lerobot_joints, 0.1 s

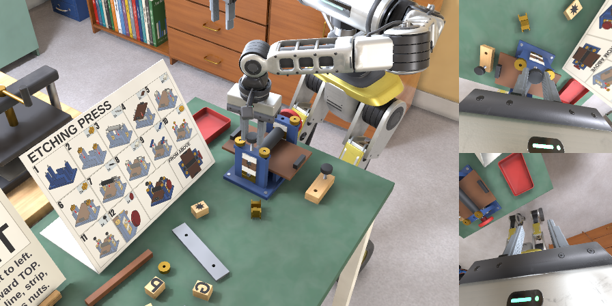R joints 131 49 -102 118 -57 95 -112, 335 -175 1122, 0 0 -100, -1 -100 0, 48. L joints 112 25 -114 86 -69 78 -102, 491 113 996, 1 0 -100, 40 -92 0, 28. Torso joints 407. Base. Camera 1111 743 1761, -48 -55 -68, -75 66 0
{"right_j1.pos": 131.3, "right_j2.pos": 49.0, "right_j3.pos": -102.4, "right_j4.pos": 118.1, "right_j5.pos": -57.3, "right_j6.pos": 94.6, "right_j7.pos": -112.1, "right_grip.pos": 44, "left_j1.pos": 111.9, "left_j2.pos": 25.3, "left_j3.pos": -113.5, "left_j4.pos": 86.3, "left_j5.pos": -69.4, "left_j6.pos": 78.2, "left_j7.pos": -101.7, "left_grip.pos": 25, "t1.pos": 407.0, "forward.pos": 0.0, "left.pos": 0.0, "turn_left.pos": 0.0}

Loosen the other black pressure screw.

{"right_j1.pos": 131.2, "right_j2.pos": 49.1, "right_j3.pos": -102.4, "right_j4.pos": 118.2, "right_j5.pos": -57.3, "right_j6.pos": 94.5, "right_j7.pos": -112.1, "right_grip.pos": 44, "left_j1.pos": 113.9, "left_j2.pos": 24.6, "left_j3.pos": -116.8, "left_j4.pos": 86.4, "left_j5.pos": -66.6, "left_j6.pos": 76.1, "left_j7.pos": -72.9, "left_grip.pos": 0, "t1.pos": 407.6, "forward.pos": 0.1, "left.pos": 0.0, "turn_left.pos": 0.0}
